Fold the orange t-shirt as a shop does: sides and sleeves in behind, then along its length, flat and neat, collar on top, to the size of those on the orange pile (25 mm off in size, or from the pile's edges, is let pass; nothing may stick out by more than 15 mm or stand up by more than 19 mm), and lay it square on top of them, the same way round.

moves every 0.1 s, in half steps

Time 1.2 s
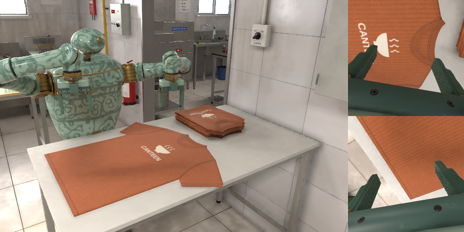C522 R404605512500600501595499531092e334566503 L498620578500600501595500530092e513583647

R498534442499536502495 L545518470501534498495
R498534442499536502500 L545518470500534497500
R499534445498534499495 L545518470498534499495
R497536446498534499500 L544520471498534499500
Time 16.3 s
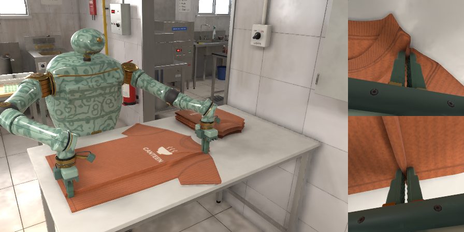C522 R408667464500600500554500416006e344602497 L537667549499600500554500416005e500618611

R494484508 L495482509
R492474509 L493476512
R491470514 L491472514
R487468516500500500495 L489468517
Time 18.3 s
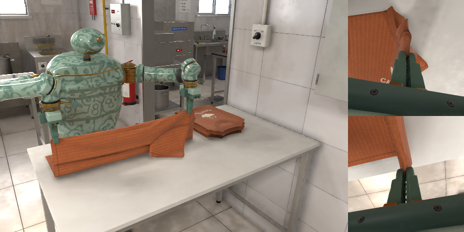C522 R388626493500600500555500416004e318583501 L518626578500600500554500416003e514596646

R478456536 L477458535e501456537
R477458538 L477456535e498456537
R477458535 L477458535e496460533
R478458534 L477458535e495460532
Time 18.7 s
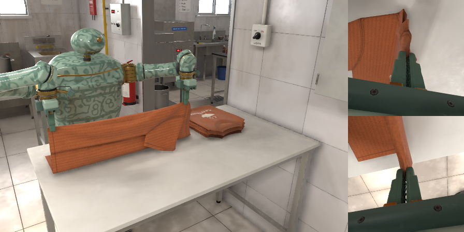C522 R384617500500600500555500416004e314580503 L513617585500600500555500416003e514587653

R478460534 L478460534e493462533
R479464532 L480464530e493468531
R482468529 L482466529e493468525
R484472523 L484472526
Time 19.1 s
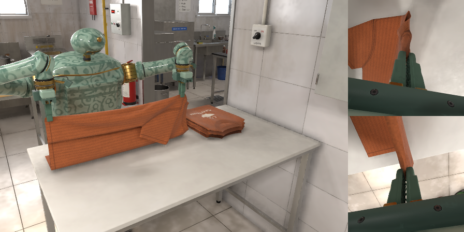C522 R380609506499600500555500416004e311577505 L509610591500600500555500416003e512580660

R486476520 L485474521
R488480518 L489480517e493482515
R491484514 L491484514e493480512
R492488509 L493486512e494484511
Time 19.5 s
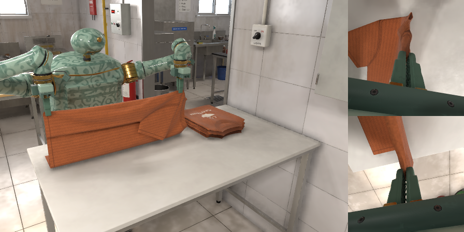C522 R377606509499600500555500416004e309575506 L507606595500600500555500416003e511576663

R494490508 L494490508e495488509
Le497492503
hold
hold
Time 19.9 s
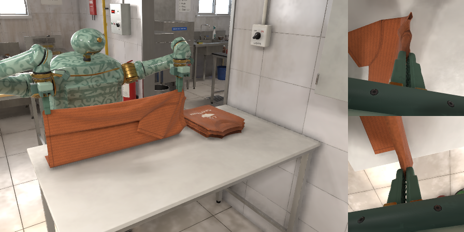C522 R377605510499600500555501416004e309575506 L507605595500600500555500416003e510575664

hold
hold
hold
hold
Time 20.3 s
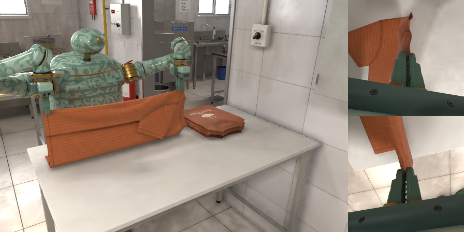C522 R377605510499600500555501416004e309575506 L507605595500600500555500416003e510575664

hold
hold
hold
hold
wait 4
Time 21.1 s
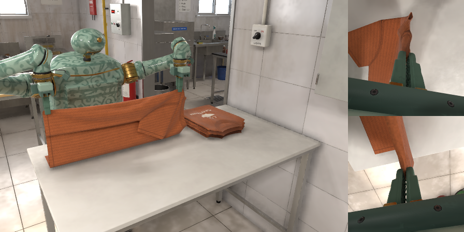C522 R377605510499600500555501416004e309575506 L507605595500600500555500416003e510575664

R501502498 L501502498
R504506495 L504506495
R506512489 L508512491
R510516485 L510516485
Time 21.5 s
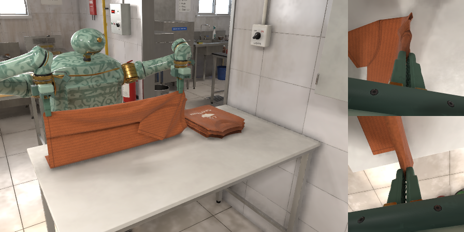C522 R378607509499600500555501416004e310575506 L508607594500600500555501416003e511575663

R514522480 L514522480
R515526476 L516526477
R517532473 L519530474
R518532471 L521532471
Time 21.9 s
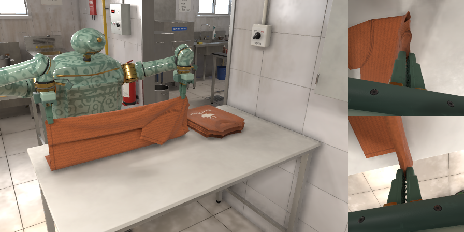C522 R382613503499600500555501416004e312578505 L512613588499600501555501416003e512578659

R520534470 L520534470
R518534468 L521534471
R518534468500498497500 L521532471
R520532470 L521532471498498499500
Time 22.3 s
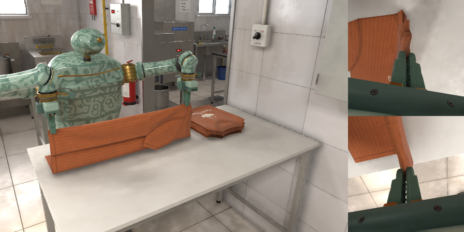C522 R386620497500600501555501417004e315580503 L516621582499600501555501416003e513581654

R518532471 L518534471
R518534471 L520534470
R520534470 L521532471
R520534470 L521532471
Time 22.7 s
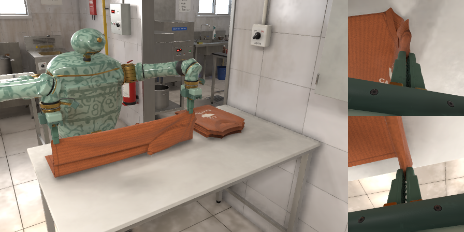C522 R390628490500600501555501417004e318583501 L521628576500600500555501417003e514585648

R517530473 L519530474
R516528474 L517528475500500497500
R513524477 L515522479
R510520482 L511518483
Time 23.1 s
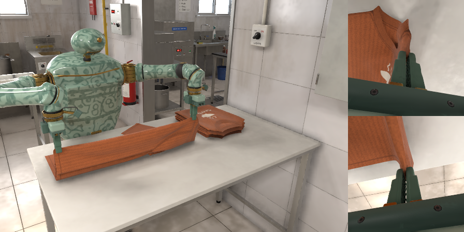C522 R394634485500600501555501417004e322586500 L524634570500600500555500417003e514588642

R507512488 L507514488
R505508494 L505508494
L503502497
L500500500
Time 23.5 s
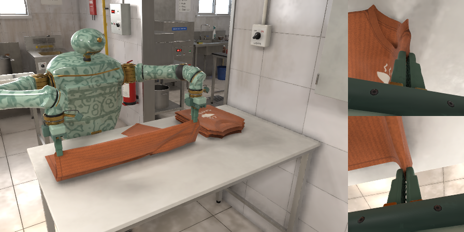C522 R395635483500600501555500417004e324587499 L525636569501600500555500417003e514590640

hold
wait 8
R500502497 L501502498
R502506494 L504506495
R506510489 L508510491
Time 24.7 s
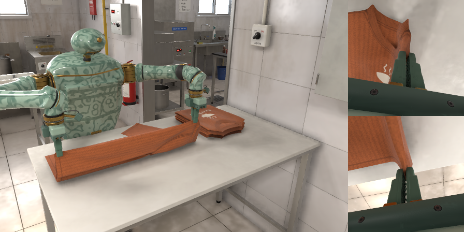C522 R395636483500600501555500417004e324587499 L525637568501600500555500417003e514590640

R509514486 L509514486
R511520483 L511520483
R512526479 L514524480
R515528476 L516528474
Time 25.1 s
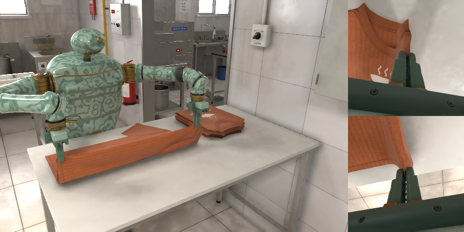C522 R397640479500600501555500417004e327589498 L528641565500600500555500417003e513592636

R517530473 L517530473
R517532473 L517532473
R516532471 L519532474
R517532473497500500500 L517532473
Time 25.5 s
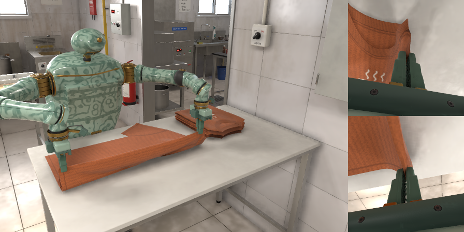C522 R401647473500600501555501417004e332592498 L532648559500600500555500417003e511596629

R517530473 L517530473
R517530473 L517532473
R516530471 L519532474
R516532471 L519532474
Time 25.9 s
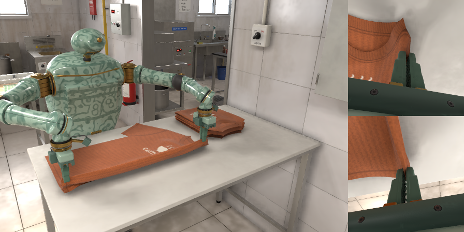C522 R405654467500600500555500417004e338595497 L535655553500600500555500417003e509600621

R517532473 L517530473
R516528474 L517528473
R515526476 L515526476
R511522480 L514522480497500500500
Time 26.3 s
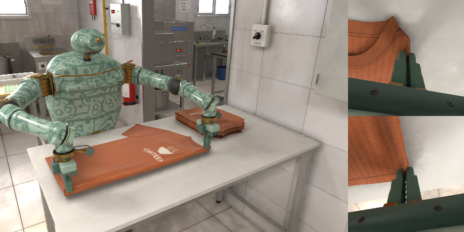C522 R408661461500600500555500417004e345598497 L539661547500600500555500417003e504603611

R509518486 L511518486
R506510489 L508512491500500500500
R505506491 L503506493
L501502496
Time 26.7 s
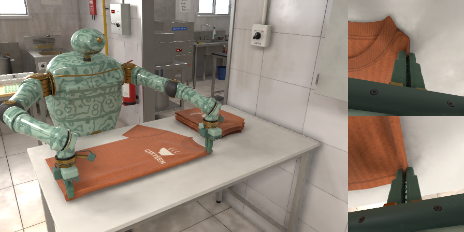C522 R410664459500600500555500417004e349600498 L541664545499600500555500416003e499604604

hold
hold
hold
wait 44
R499498502500502500528 L500498503500500500529
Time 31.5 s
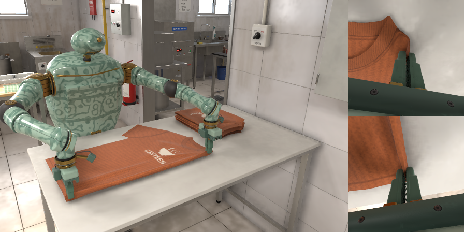C522 R410664459500600500555500417004e349600498 L541665544500600500555500416003e499604603

hold
R500498500500500500500
hold
L498496499
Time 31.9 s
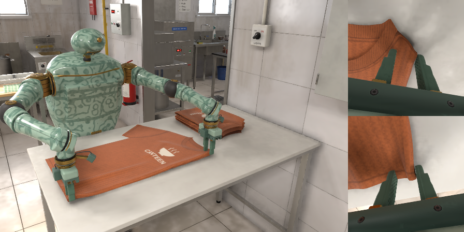C522 R410664458500600500555500416032e349600498 L541664545500600500555500416032e499604604

R500492503 L498492499
R499484502500500500504 L500484500500500500503
R499474502 L500474503
R499466502500500500503 L499466502500500500503
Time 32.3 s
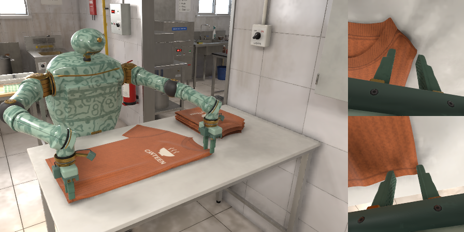C522 R410661459500600500555500416036e349598498 L541662545500600500555500416035e499602604

R497460503 L497460503
R496464505 L496464505
R497478503 L497478503
L499492502
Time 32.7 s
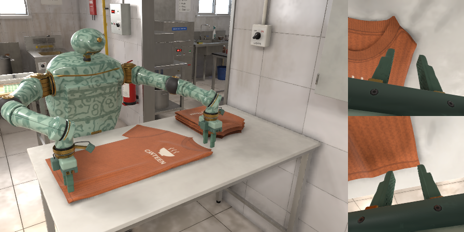C522 R410654459500600500555500416039e348595497 L541655545500600500555500416038e501599606

hold
hold
R499494504 L497494503
R497488507 L495488506
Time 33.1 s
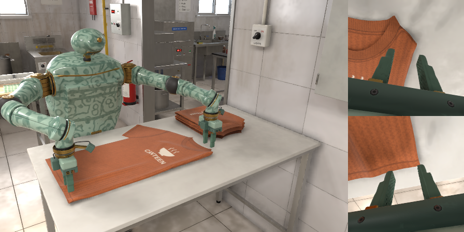C522 R410654459500600500555500416039e348595497 L540655545500600500555500416038e501599606

R493482512 L493480512
R489476517 L489476517
R485472524 L484472523
R481470533500500500503 L480470530500500500503
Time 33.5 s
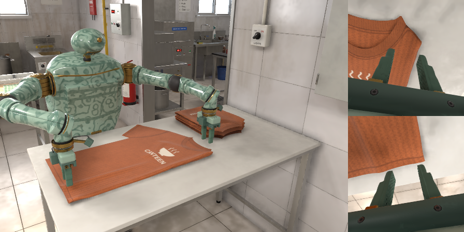C522 R408650463500600500555500416039e344592497 L538650548500600500555500416038e505598613

R474470541 L473468540e529484562
R471470549 L468468549e529482572
R467472553 L466472552
R465478556 L464478553
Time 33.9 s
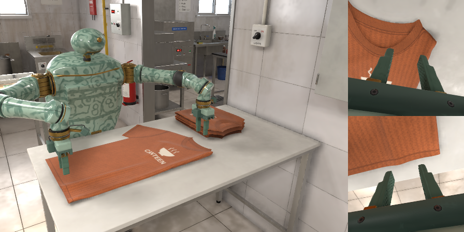C522 R402644472500600499555499416042e333590498 L532644557500600500555500416041e511595627

R465482556 L463480555
R465486556500500500503 L462484557500500500503
R463488558 L461488558
R463492558 L462492557502500501505
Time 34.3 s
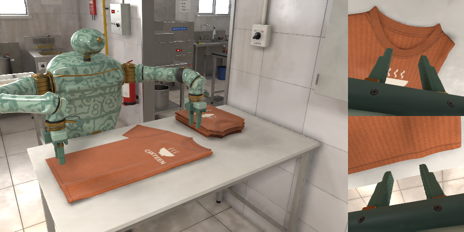C522 R394641484500600499555499416045e323589499 L524641569501600499555499416044e514594641

R463496558 L463496558
R463500558 L463500558
R463506558 L462506557
R463510558503500500504 L462510557
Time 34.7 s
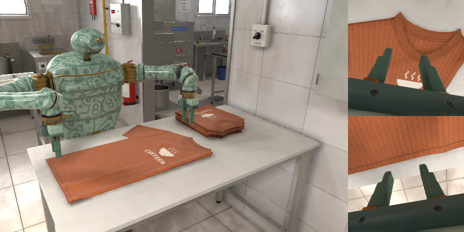C522 R387641495500600499555499416045e314590502 L517641580501600500555499416046e514593653

R465516556 L463516555
R468520552 L466520552500500500503
R472524544 L471524546
R478526536 L478526536
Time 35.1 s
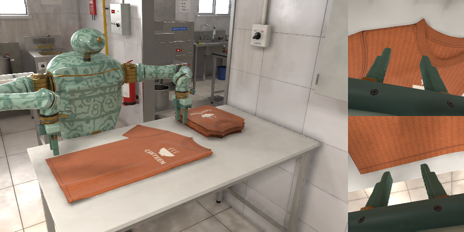C522 R380645506501600500555499416049e307592505 L509645591501600500555499416049e513595664

R483528527 L484528526
R488526518 L488526518
R493518512 L491520511
R497514507 L495514506
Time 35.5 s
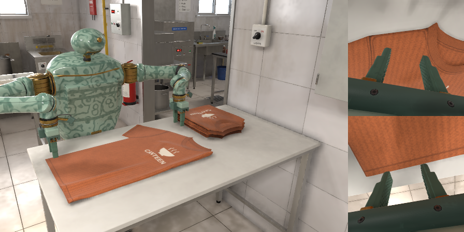C522 R377650510500600500555500416049e304594506 L507650595501600500555499416049e512597668

hold
L502502501
hold
hold
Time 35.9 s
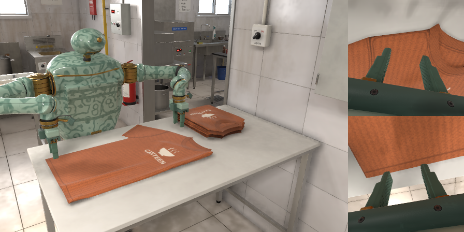C522 R377651511500600500555500416049e304595506 L507652596501600500555500416049e512597669

R498504499 L499504502
R498512499 L497512500
R500522497 L496522502
R503530497 L496528502
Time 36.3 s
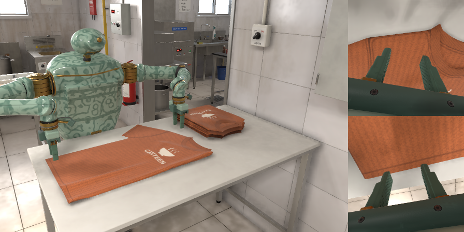C522 R377654510500600500555500416049e304595506 L506654596500600500555500416049e512598669

R503532497 L497532503
R501532496 L495532503
R501532496 L495532503
R501532496 L497530503
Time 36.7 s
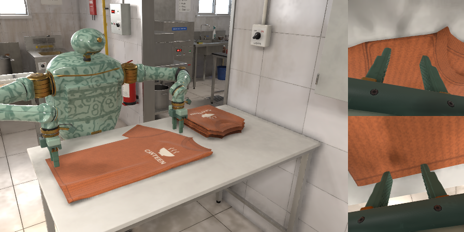C522 R378661509500600500555500416049e305598506 L506661596500600500555500416049e512600669

R501524496 L499524502
R501516498 L499516502502502501500
hold
R500502500 L499502502500500500500
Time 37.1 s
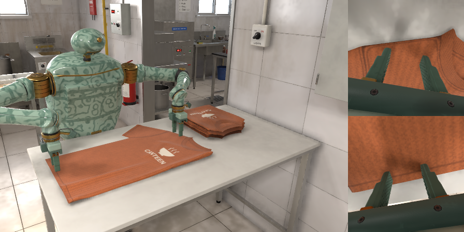C522 R378665509500600500555500416049e306600505 L505665596500600501554501416049e512601668

hold
hold
hold
R500500500 L500500500
R499502502 L500502500
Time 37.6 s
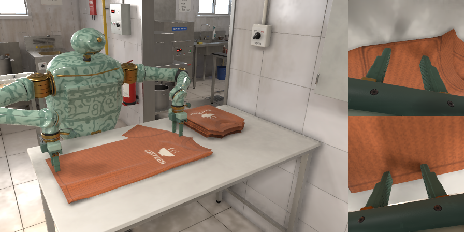C522 R378665509500600500555500416049e306600505 L505665596500600500554500416049e512602669

R499504502 L500504500
R500504500 L499506502
R500504500 L499506502
R499506502499500502500 L500504500
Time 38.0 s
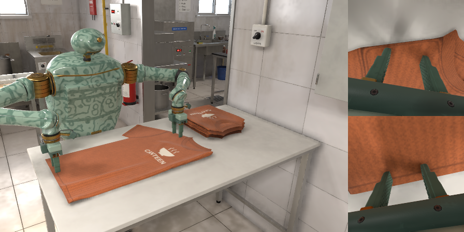C522 R378666509500600500555500416049e306600505 L505667597500600500554500416049e512602668

R499506502 L500504500
R500504500 L500504500
R500504500 L499504502
R499504502 L499504502
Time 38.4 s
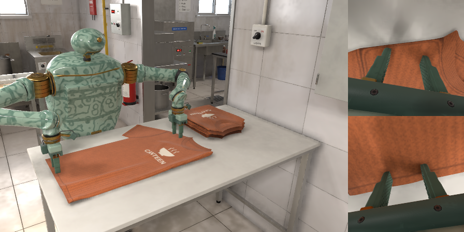C522 R378667509500600500555500416049e306600505 L505667596500600500555500416049e512602668

hold
L500502500
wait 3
L500504500
R500504500
hold
R499504502500500500494 L500504500500500500493
hold
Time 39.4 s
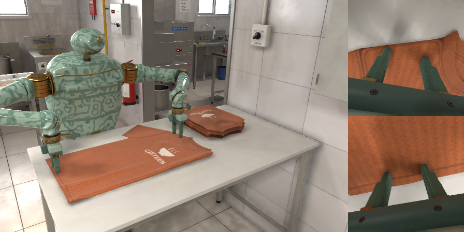C522 R378667509500600500555500416044e306600505 L505668596500600500555500416044e512602668

hold
hold
R500504500500500500493 L499504502500500500493
hold
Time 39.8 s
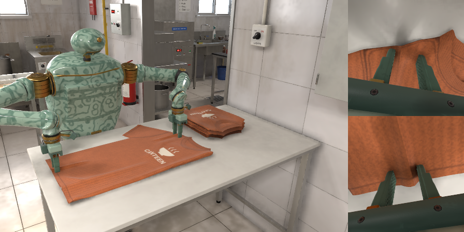C522 R378667509500600500555500416036e306600505 L505668596500600500555500416036e511602668

hold
hold
R500504500500500500493 L500506500500500500494
hold
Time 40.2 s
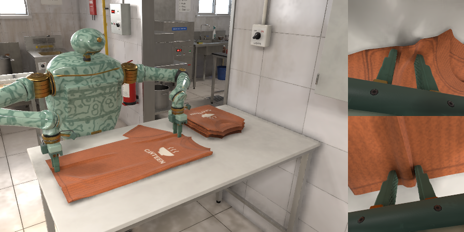C522 R378667509500600500555500416030e306600505 L505668596500600500555500416030e511602668

L502504501
hold
R500504500500500500494 L500504500500500500493
hold
hold
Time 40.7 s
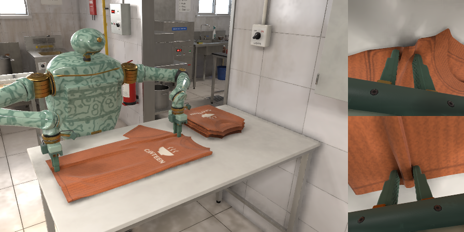C522 R378667509500600499555500417024e306600505 L505668596500600500555500416024e511602669

hold
R498504499500500500493 L499506502502500501493
hold
L502504501
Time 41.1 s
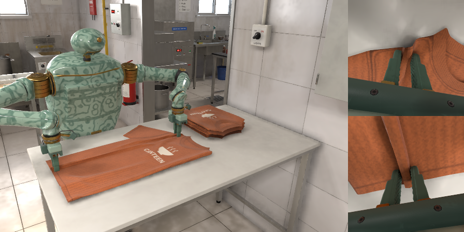C522 R378667509500600499555500417018e306600505 L505668596500600500555500416017e511602668

R500506500
R500504500500500500493 L500504500501500498494
L499506502
hold
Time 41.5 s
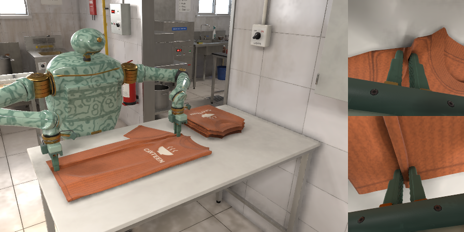C522 R378667509500600499555499417012e306600505 L505668596500600500555500416012e512602668

hold
R499506502500500500496 L499504502500500500496
hold
R499504502 L502506501
hold
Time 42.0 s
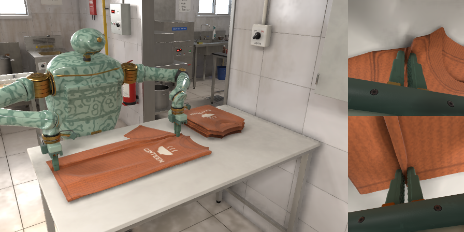C522 R378667509500600499555499417007e306600505 L505668596500600500554500416007e511602668

hold
L502504501
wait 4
L499506502
hold
hold
L502504501
hold
hold
hold
L500506500
hold
hold
L500504503
R499506502
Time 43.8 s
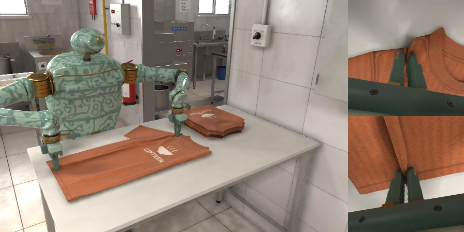C522 R378667509500600499555499417007e306600505 L505668596500600500555500416007e511602669

hold
R497504500 L500506500
hold
hold
L502504501
hold
R500506500
hold
R499504502
L500506500
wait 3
L500504503
hold
hold
L500504500
hold
hold
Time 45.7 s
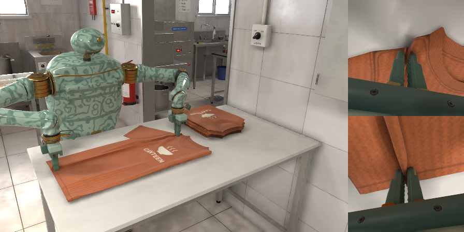C522 R378667509500600499555499417007e306600505 L505668596500600500555500416007e511603668

L500506500
hold
R500506500
L502504501
hold
R499504502
hold
L500506500
hold
hold
L502504501
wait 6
R500502500 L500502500
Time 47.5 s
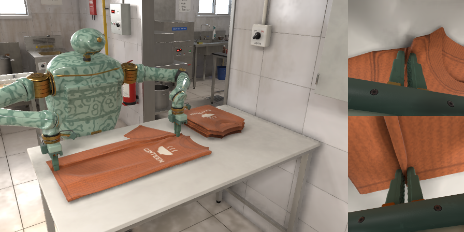C522 R378667509500600499555499417007e306600505 L505668596500600500555500416007e511603668

R500496497 L501496498
R501490496 L503490497
R502484494 L504484495
R505478491500500500495 L506478492
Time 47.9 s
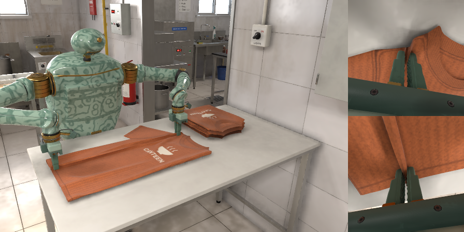C522 R378665508500600500555500417004e306600505 L506665596500600500554500416006e512602668

R507474488 L509474489
R510472485 L510470485
R511468483 L512468482
R513464477 L515464479
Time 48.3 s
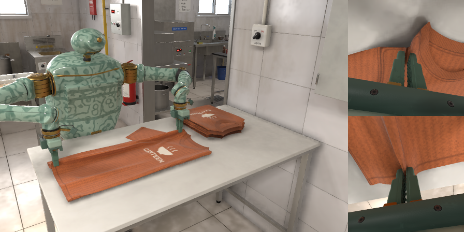C522 R381658504500600500555500417004e308598504 L508659592500600500555500416006e512600665

R516462474498500499500 L517462475498500499500
R518458471497502497500 L518458471495500496500
R520456470493502497500 L521456468493500497500
R519456467493500497500 L521456468494500498500
